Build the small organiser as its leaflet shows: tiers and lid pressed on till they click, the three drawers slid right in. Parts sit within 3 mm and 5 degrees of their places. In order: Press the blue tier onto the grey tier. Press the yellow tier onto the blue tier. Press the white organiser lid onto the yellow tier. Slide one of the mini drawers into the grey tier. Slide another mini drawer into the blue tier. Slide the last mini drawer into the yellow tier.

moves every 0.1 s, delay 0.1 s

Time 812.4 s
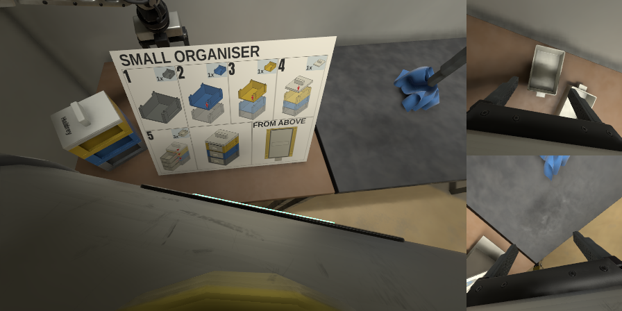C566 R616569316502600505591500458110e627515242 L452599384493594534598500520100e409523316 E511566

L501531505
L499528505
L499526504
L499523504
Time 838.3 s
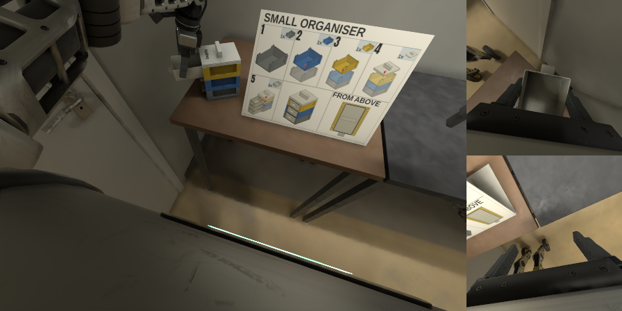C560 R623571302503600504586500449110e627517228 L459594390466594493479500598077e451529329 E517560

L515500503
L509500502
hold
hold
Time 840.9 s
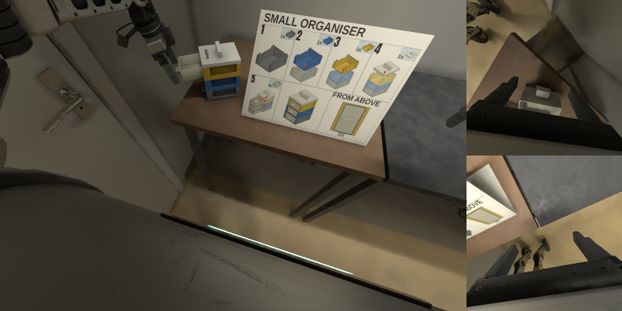C560 R623571302503600504586500449110e627517228 L453597389522598504480500598100e415529321 E517560

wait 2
L500500500500500500460
L500500500500500500460
L500500500500500500460
L500500500500500500479
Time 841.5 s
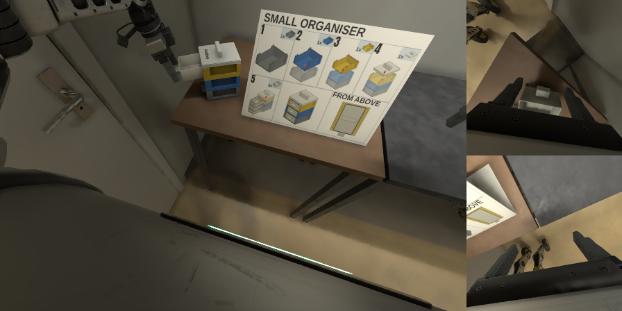C560 R623571302503600504586500449110e627517228 L453597389522598504480500598058e415529321 E517560

hold
hold
L503500501
L510500502
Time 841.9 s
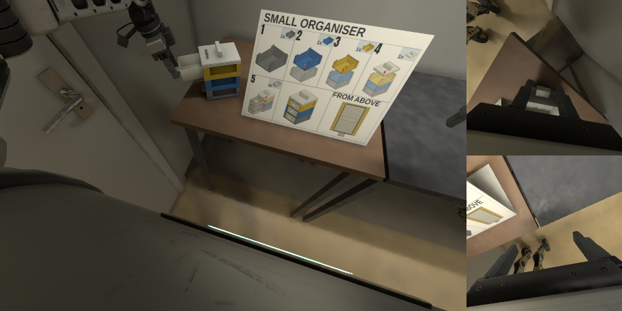C560 R623571302503600504586500449110e627517228 L453597389522598504480500598046e415529321 E517560

L519500504
L526500506
L530500506
L532500506
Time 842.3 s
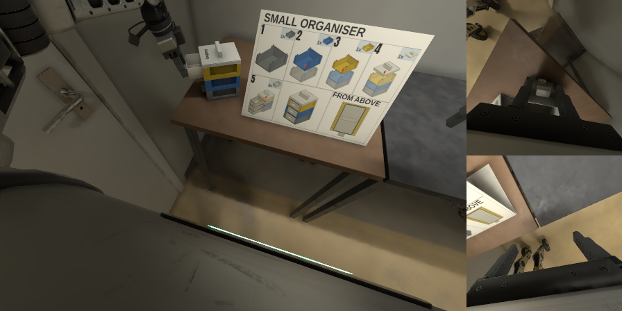C560 R623571302503600504586500449110e627517228 L463597391522598504480500598046e422529324 E517560

L528500506
L520500505
L512500503
L506500501
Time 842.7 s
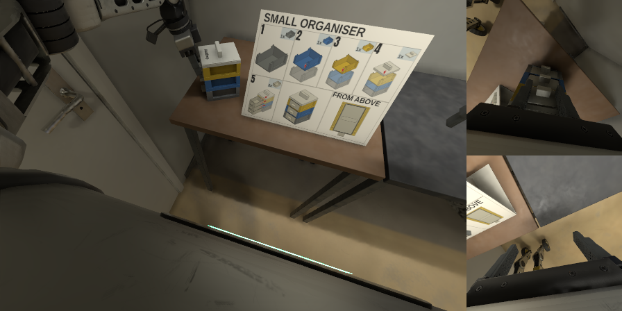C560 R623571302503600504586500449110e627517228 L473597393522598504480500598046e430530327 E517560

L503500501
hold
hold
hold
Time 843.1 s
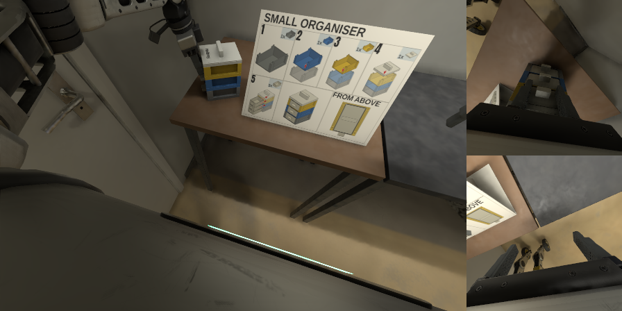C560 R623571302503600504586500449110e627517228 L473597394522598504480500598046e431530327 E517560

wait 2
L503500500
L505500501
hold
L502501500
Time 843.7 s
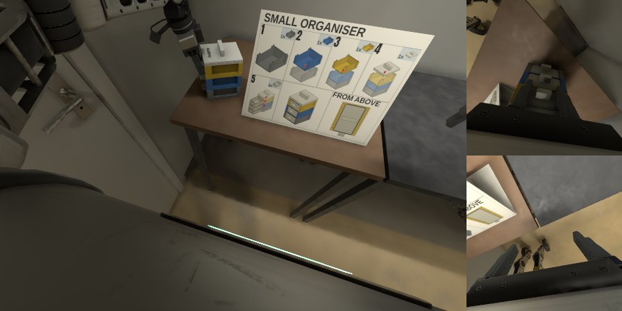C560 R623571302503600504586500449110e627517228 L475597394522598504480500598046e432530327 E517560

hold
hold
hold
hold
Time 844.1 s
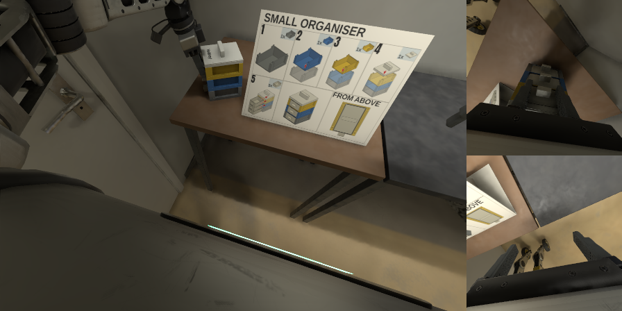C560 R623571302503600504586500449110e627517228 L475597394522598504480500598046e432530327 E517560

hold
L498486500
L495472499
L493461498500501501500
L494456496500503501500e492476498
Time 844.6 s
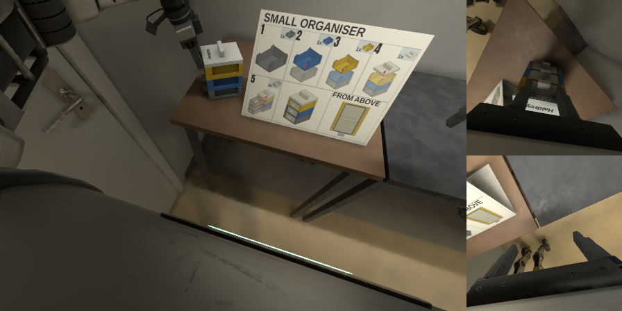C560 R623571302503600504586500449110e627517228 L473587393521598504480500598046e429525327 E517560

L497451494500505502500e495473498
L500448492499507503500e501474498
L502446492499508503500e505475498
L502446492499508503500e508475498
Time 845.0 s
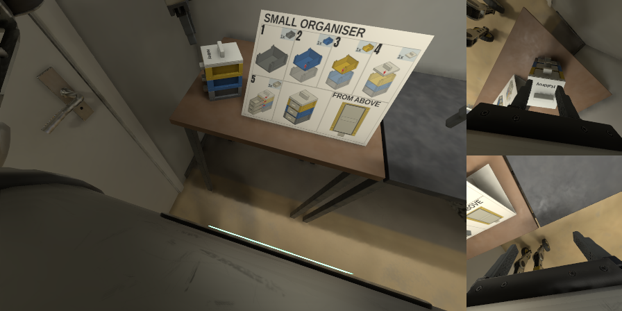C560 R623571302503600504586500449110e627517228 L472565390518598502490500599046e428514325 E517560

L502447492500508503500
L502449492500508503500
L502457494500507502500
L502469495499505502500
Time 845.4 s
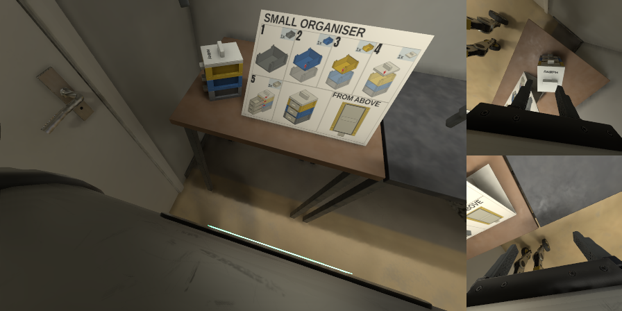C560 R623571302503600504586500449110e627517228 L473543387514599500501499600046e433504324 E517560

L501482498
L500492499500501501500
hold
hold
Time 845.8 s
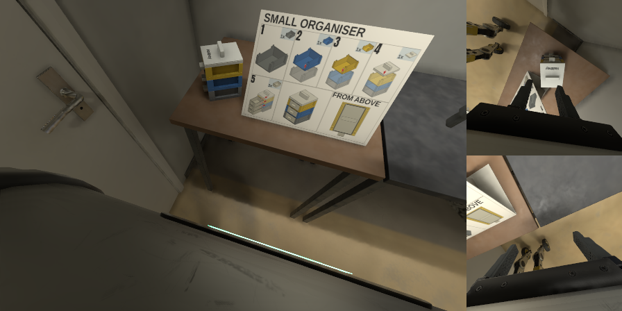C560 R623571302503600504586500449110e627517228 L473538386513599500504500600046e435502324 E517560

hold
hold
hold
hold
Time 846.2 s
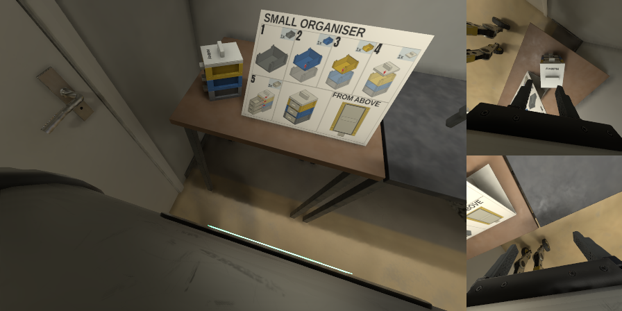C560 R623571302503600504586500449110e627517228 L473538386513599500504500600046e435502324 E517560

hold
hold
hold
